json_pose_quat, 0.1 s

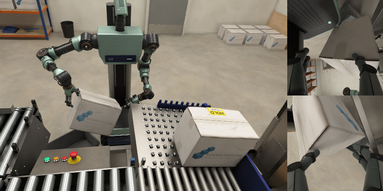R 287 -347 665, -22 11 -97, 88 -41 -25, 85, tips 0 -49 145, 12 54 147, -12 54 146. L 186 28 510, -17 -80 -58, 91 -35 23, 112, tips 0 55 151, 12 -74 147, -12 -74 147. Camera 1452 -63 1613, -77 15 -62, 14 99 7
{"right": {"position": [0.287, -0.347, 0.665], "rotation": [0.105, -0.838, -0.531, 0.066], "gripper": 0.085, "thumb": [0.000, -0.049, 0.145], "index": [0.012, 0.054, 0.147], "middle": [-0.012, 0.054, 0.146]}, "left": {"position": [0.186, 0.028, 0.510], "rotation": [0.338, 0.761, 0.457, -0.313], "gripper": 0.112, "thumb": [0.000, 0.055, 0.151], "index": [0.012, -0.074, 0.147], "middle": [-0.012, -0.074, 0.147]}}

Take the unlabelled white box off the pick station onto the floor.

{"right": {"position": [0.291, -0.337, 0.676], "rotation": [0.094, -0.857, -0.503, 0.059], "gripper": 0.107, "thumb": [0.000, -0.070, 0.142], "middle": [-0.012, 0.054, 0.147]}, "left": {"position": [0.191, 0.007, 0.505], "rotation": [0.364, 0.772, 0.403, -0.330], "gripper": 0.126, "thumb": [0.000, 0.082, 0.143]}}
